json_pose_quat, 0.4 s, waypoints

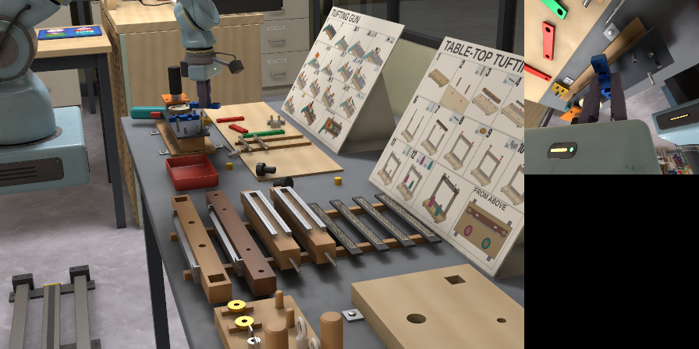R 451 149 853, 1 0 -100, -54 -84 -1, 15. Base. Camera 177 -1373 1218, 24 91 -33, 96 -27 -4
{"arm": {"position": [0.451, 0.149, 0.853], "rotation": [0.002, -0.959, 0.282, -0.004], "gripper": 0.015}, "base": [0.000, 0.000, 0.000]}

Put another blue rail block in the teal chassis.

{"arm": {"position": [0.414, 0.114, 0.859], "rotation": [-0.002, -0.999, 0.034, -0.001], "gripper": 0.009}}
